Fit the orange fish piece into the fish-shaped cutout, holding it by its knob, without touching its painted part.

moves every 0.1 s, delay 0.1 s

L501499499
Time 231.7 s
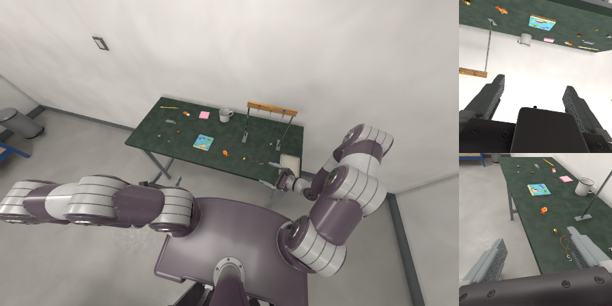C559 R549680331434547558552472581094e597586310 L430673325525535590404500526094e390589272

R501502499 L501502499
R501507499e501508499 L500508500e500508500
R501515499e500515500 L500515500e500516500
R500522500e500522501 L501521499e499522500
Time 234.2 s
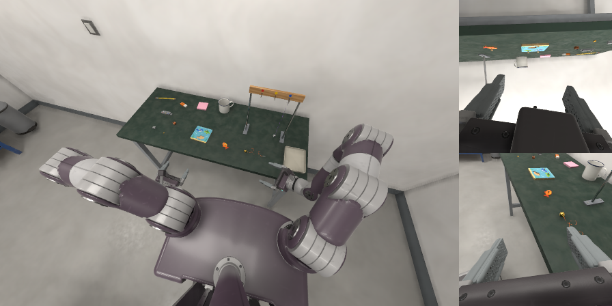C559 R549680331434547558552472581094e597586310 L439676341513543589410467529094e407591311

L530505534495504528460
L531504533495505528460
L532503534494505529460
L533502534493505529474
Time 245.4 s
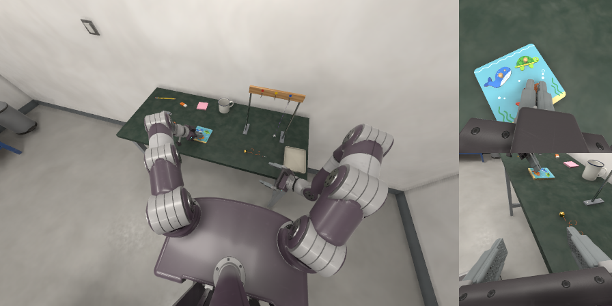C559 R549680331434547558552472581094e597586309 L456704411560571537551502414007e436610346

hold
hold
hold
L501499499500500500522
hold
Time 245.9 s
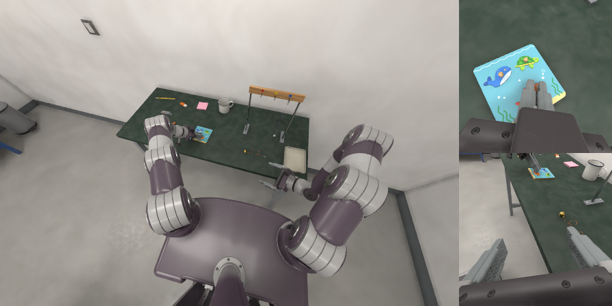C559 R549680331434547558552472581094e597586309 L456705411561569537552501414007e435612346

hold
hold
L500497499
L499493498
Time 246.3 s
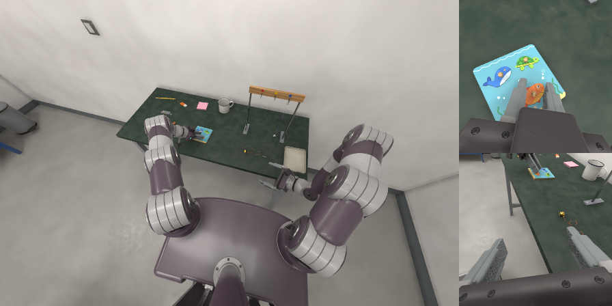C559 R549680331434547558552472581094e597586309 L456704411562569537552500414029e435612346

L497487496
L494480495
L489475492
L484472488
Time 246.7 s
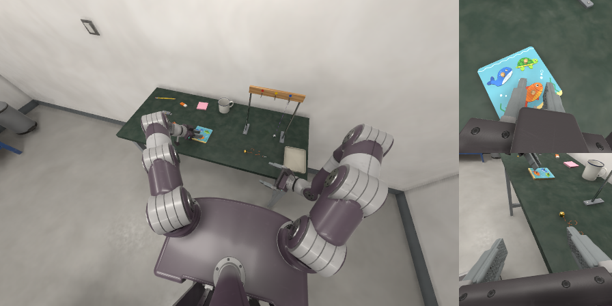C559 R549680331434547558552472581094e597586309 L454698409561569538552501414029e433603345

L480471486
L479472486500500500500
L482477487
L487485490
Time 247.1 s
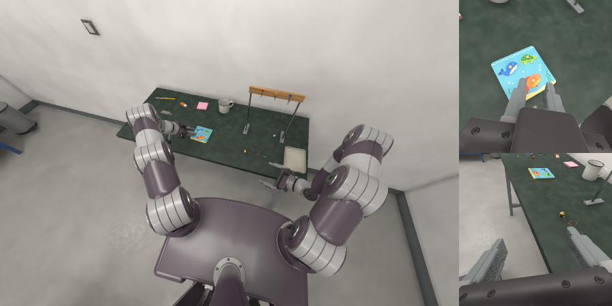C559 R549680331434547558552472581094e597586309 L445686404561569538552501415029e428592341

L493492495
L498496498
hold
hold
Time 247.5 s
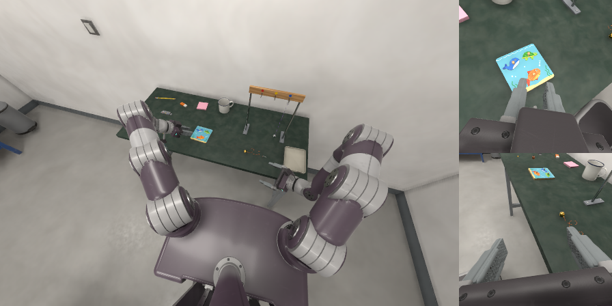C559 R549680331434547558552472581094e597586309 L442683402561569538552501415029e427590340

hold
hold
hold
hold
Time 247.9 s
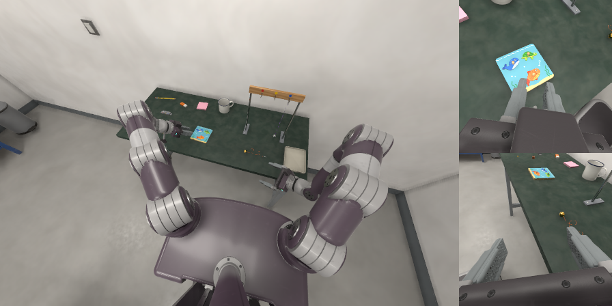C559 R549680331434547558552472581094e597586309 L442683402561569538552501415029e427590340

hold
hold
hold
hold
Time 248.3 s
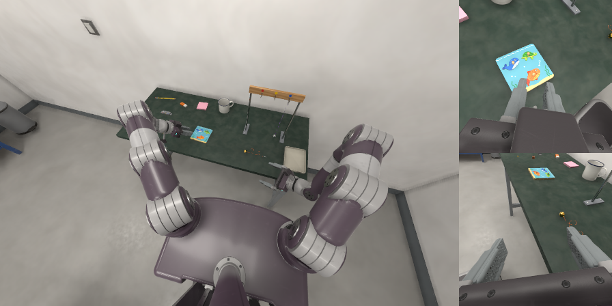C559 R549680331434547558552472581094e597586309 L442684402561569538552501415029e427590340

done
